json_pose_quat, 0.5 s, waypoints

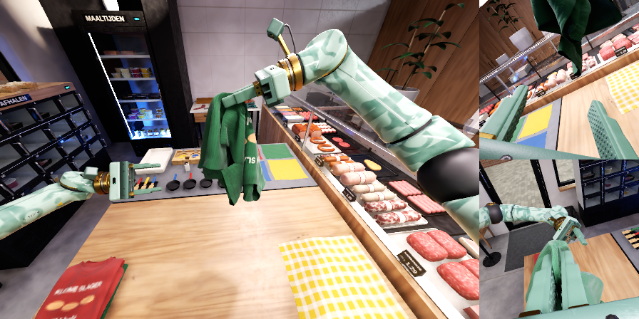R 463 92 1516, -16 92 -37, 99 17 0, 7. L 449 332 1275, 38 -92 -6, -66 -23 -72, 65. Base. Head 9 34. Camera 105 13 1609, 82 12 -57, 15 -99 0
{"right": {"position": [0.463, 0.092, 1.516], "rotation": [0.429, -0.533, -0.633, -0.362], "gripper": 0.007}, "left": {"position": [0.449, 0.332, 1.275], "rotation": [0.128, 0.401, -0.607, 0.674], "gripper": 0.065}, "base": [0.000, 0.000, 0.000], "head": [0.150, 0.600]}

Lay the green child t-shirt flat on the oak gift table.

{"right": {"position": [0.463, 0.092, 1.517], "rotation": [0.428, -0.533, -0.633, -0.363]}, "left": {"position": [0.457, 0.285, 1.276], "rotation": [0.395, 0.428, -0.550, 0.598], "gripper": 0.068}}
